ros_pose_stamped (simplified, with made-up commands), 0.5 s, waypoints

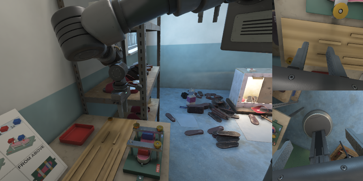R 377 -88 537, 0 0 -100, 0 -100 0, 110. L 402 428 138, 0 -1 -100, -66 75 -1, 37. Base. Camera -138 632 488, 82 -43 -38, -48 -87 -6
right_pose: {position: {x: 0.3772, y: -0.0884, z: 0.5369}, orientation: {x: -1.000, y: 0.000, z: 0.000, w: 0.000}}
right_gripper: {position: 0.1100}
left_pose: {position: {x: 0.4018, y: 0.4280, z: 0.1380}, orientation: {x: -0.351, y: 0.936, z: -0.004, w: 0.000}}
left_gripper: {position: 0.0372}
base: {forward: 0.0000, left: 0.0000, turn_left: 0.000}

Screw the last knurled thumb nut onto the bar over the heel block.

right_pose: {position: {x: 0.3770, y: -0.0883, z: 0.5369}, orientation: {x: -1.000, y: 0.001, z: 0.000, w: 0.000}}
left_pose: {position: {x: 0.5121, y: 0.4489, z: 0.1385}, orientation: {x: -0.807, y: 0.591, z: -0.003, w: 0.001}}
